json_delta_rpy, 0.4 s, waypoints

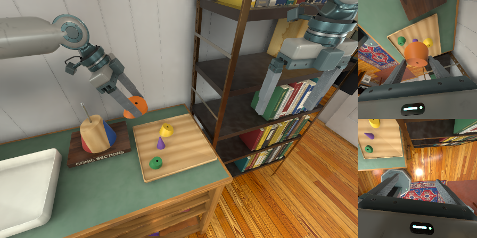R 466 -338 310, 0 -1 -100, 0 -100 1, 128. L 625 62 236, 1 -46 -89, 100 -4 3, 77. Base. Camera 165 -13 577, 73 -10 -67, -14 -99 0

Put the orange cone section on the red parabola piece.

{"right": {"position": {"x": 0.1, "y": 0.5, "z": -0.1}, "rotation": {"roll": -0.1, "pitch": 0.0, "yaw": 0.0}}, "left": {"position": {"x": 40.7, "y": 151.0, "z": 55.4}, "rotation": {"roll": -5.4, "pitch": 1.3, "yaw": 19.7}, "grip": 0.50}, "base": {"forward": 0.0, "left": -0.1, "turn_left": 0.0}}
